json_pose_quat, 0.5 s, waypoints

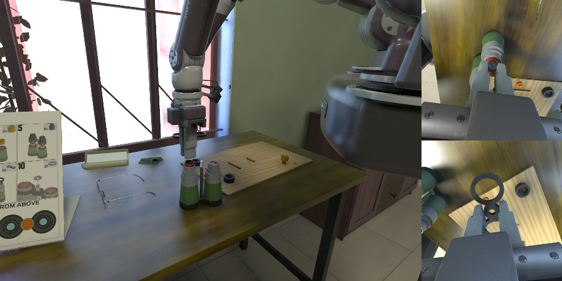R 528 -129 159, -1 0 -100, 70 -72 0, 22. L 441 12 156, -1 0 -100, 86 -51 -1, 12. Base. Camera 133 481 382, 44 -84 -33, -88 -47 3
{"right": {"position": [0.528, -0.129, 0.159], "rotation": [0.000, -0.927, -0.375, 0.004], "gripper": 0.022}, "left": {"position": [0.441, 0.012, 0.156], "rotation": [0.003, -0.869, -0.495, 0.004], "gripper": 0.012}, "base": [0.000, 0.000, 0.000]}

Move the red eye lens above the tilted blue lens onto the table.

{"right": {"position": [0.528, -0.130, 0.159], "rotation": [-0.001, -0.927, -0.375, 0.004], "gripper": 0.000}, "left": {"position": [0.441, 0.006, 0.137]}}
